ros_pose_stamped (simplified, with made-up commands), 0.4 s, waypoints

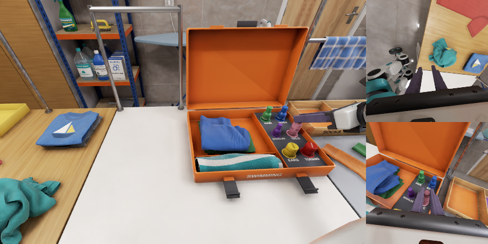R 394 -591 909, 77 -3 -64, -4 -100 0, 17. L 353 355 1021, 14 -26 -96, 99 2 14, 31. Base. Head -24 40. Camera 148 -35 1271, 70 -31 -64, -41 -91 0
right_pose: {position: {x: 0.3940, y: -0.5909, z: 0.9092}, orientation: {x: 0.906, y: -0.017, z: 0.423, w: 0.009}}
right_gripper: {position: 0.0175}
left_pose: {position: {x: 0.3531, y: 0.3555, z: 1.0215}, orientation: {x: 0.698, y: 0.701, z: -0.042, w: 0.143}}
left_gripper: {position: 0.0311}
base: {forward: 0.0000, left: 0.0000, turn_left: 0.000}
head: {pan: -0.420, tilt: 0.699}

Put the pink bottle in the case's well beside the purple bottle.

right_pose: {position: {x: 0.3943, y: -0.5899, z: 0.8984}, orientation: {x: 0.906, y: -0.017, z: 0.423, w: 0.009}}
right_gripper: {position: 0.0137}
